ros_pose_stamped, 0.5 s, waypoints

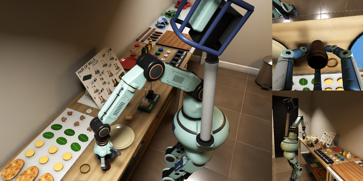R 400 387 58, 0 1 -100, 75 67 0, 48, tips 0 -32 147, 27 16 147, -29 17 147. Base. Camera 86 1043 1088, 17 -76 -63, -98 -21 -1
pose: {position: {x: 0.3997, y: 0.3873, z: 0.0581}, orientation: {x: -0.409, y: -0.912, z: -0.003, w: 0.002}}
gripper: {position: 0.0484}
thumb: {thumb_x: 0.0000, thumb_y: -0.0319, thumb_z: 0.1470}
index: {index_x: 0.0273, index_y: 0.0161, index_z: 0.1473}
middle: {middle_x: -0.0287, middle_y: 0.0167, middle_z: 0.1470}
base: {forward: 0.0000, left: 0.0000, turn_left: 0.000}

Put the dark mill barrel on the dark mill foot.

pose: {position: {x: 0.3998, y: 0.3872, z: 0.0875}, orientation: {x: -0.409, y: -0.912, z: -0.003, w: 0.002}}
gripper: {position: 0.0307}
thumb: {thumb_x: 0.0000, thumb_y: -0.0159, thumb_z: 0.1415}
index: {index_x: 0.0069, index_y: 0.0037, index_z: 0.1380}
middle: {middle_x: -0.0081, middle_y: 0.0053, middle_z: 0.1386}
base: {forward: 0.0001, left: 0.0000, turn_left: 0.000}
